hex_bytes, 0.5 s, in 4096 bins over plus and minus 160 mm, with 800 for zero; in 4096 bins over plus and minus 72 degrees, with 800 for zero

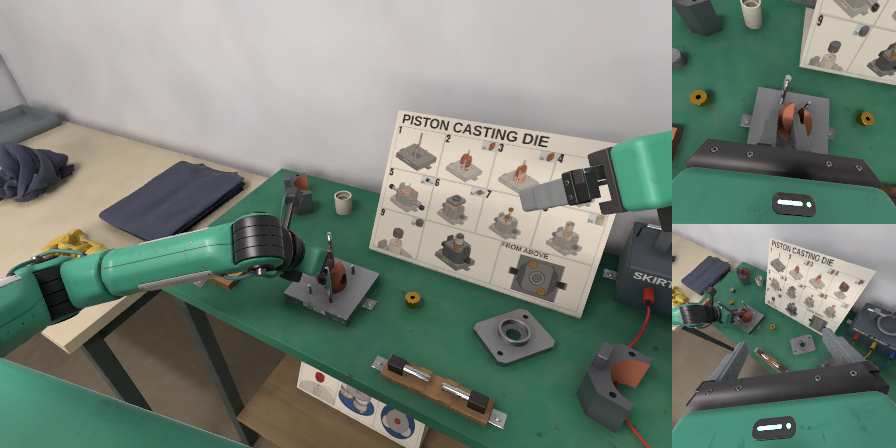R 219 232 329, -15 66 74, 98 -1 21, 110. L -76 549 593, 35 75 56, 85 0 -53, 18. Base. Camera 622, -5 61 79, 100 9 0

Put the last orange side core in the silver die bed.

80080080080080080000079A7FF873800800800FFF800800800
